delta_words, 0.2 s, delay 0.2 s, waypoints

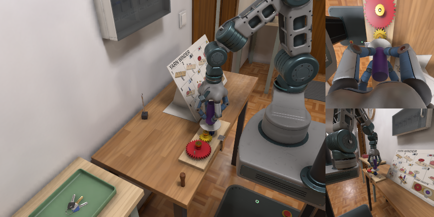R 154 611 763, -1 100 0, -23 0 97, 37, tips 0 -28 156, 28 0 157, 0 28 157, -28 0 157. Base. Camera 1500, -4 60 80, 100 7 0

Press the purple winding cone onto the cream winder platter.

R down 2 tipaway 0 open 16t500493500i507500500m500507500r492500500 B500500500
